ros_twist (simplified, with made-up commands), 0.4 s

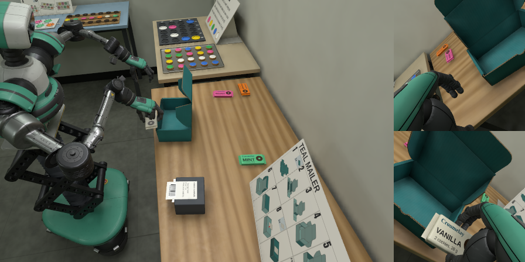R 490 -74 947, 7 0 -100, 100 -3 7, 47, tips 15 14 124, 24 77 125, 7 77 125, -10 42 56, -22 42 51. L 458 227 958, 6 1 -100, -99 13 -6, 58, tips 15 -10 124, 24 -83 125, 7 -83 126, -10 -40 67, -21 -39 60. Base. Camera 575 -952 1706, 9 71 -70, 99 -16 -3

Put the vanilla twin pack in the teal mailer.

right_twist: {linear: {x: 0.048, y: 0.197, z: -0.018}, angular: {x: -0.01, y: -0.03, z: -0.23}}
right_gripper: {position: 0.033}
right_thumb: {thumb_x: 0.000, thumb_y: 0.000, thumb_z: 0.000}
right_index: {index_x: 0.000, index_y: 0.000, index_z: 0.000}
right_middle: {middle_x: 0.000, middle_y: 0.000, middle_z: 0.000}
right_ring: {ring_x: 0.000, ring_y: 0.000, ring_z: 0.000}
right_little: {little_x: 0.000, little_y: 0.000, little_z: 0.000}
left_twist: {linear: {x: 0.000, y: 0.000, z: 0.000}, angular: {x: 0.00, y: 0.00, z: 0.00}}
left_gripper: {position: 0.058}
left_thumb: {thumb_x: 0.000, thumb_y: 0.000, thumb_z: 0.000}
left_index: {index_x: 0.000, index_y: 0.000, index_z: 0.000}
left_middle: {middle_x: 0.000, middle_y: 0.000, middle_z: 0.000}
left_ring: {ring_x: 0.000, ring_y: 0.000, ring_z: 0.000}
left_little: {little_x: 0.000, little_y: 0.000, little_z: 0.000}
cmd_vel: {linear: {x: 0.000, y: 0.000}, angular: {z: 0.000}}
